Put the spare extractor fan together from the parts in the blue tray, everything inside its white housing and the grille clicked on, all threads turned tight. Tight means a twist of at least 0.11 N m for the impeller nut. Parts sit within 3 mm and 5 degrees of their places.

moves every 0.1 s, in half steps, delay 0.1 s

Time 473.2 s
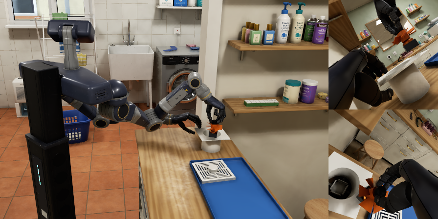C520 R567650616500600498599500514016t515529625i524559625m506561626r490543556l478541551e487652618 L547676645578557474446582518035t515478624i521428626m504428626r488427622l473425609e417669660

R500496571503452499500
R500502559503462499500
R498508532501478498500
R497512508
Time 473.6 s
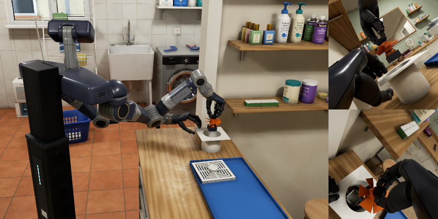C520 R567650632500600498588500548016t515529625i524559625m506561626r490543556l478541551e488648620 L547676645578557474446582518035t515478624i521428626m504428626r488427622l473425609e417669660

R496510500 L496498500
R496504500
Rt502519494m500489495
R498498499
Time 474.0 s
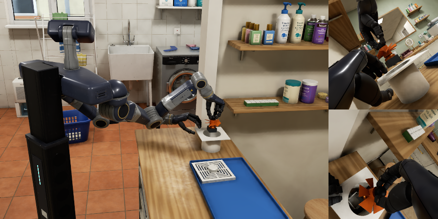C520 R567652633501600499586500551016t515529625i524559625m506561626r490543556l478541551e487650619 L547676645578557474446582518035t515478624i521428626m504428626r488427622l473425609e417669660

hold
hold
R496496500
hold
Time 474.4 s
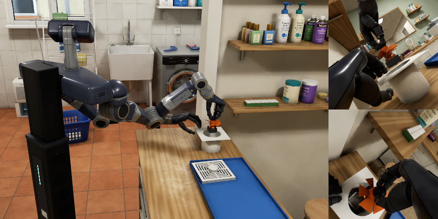C520 R568652633501600499586500551016t515529625i524559625m506561626r490543556l478541551e487650619 L547676645578557474446582518035t515478624i521428626m504428626r488427622l473425609e417669660

hold
R493494500
hold
R496496500
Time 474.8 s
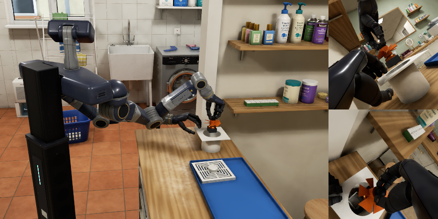C520 R567652633501600499586500551016t515529625i524559625m506561626r490543556l478541551e487650619 L547676645578557474446582518035t515478624i521428626m504428626r488427622l473425609e417669660

hold
hold
hold
hold
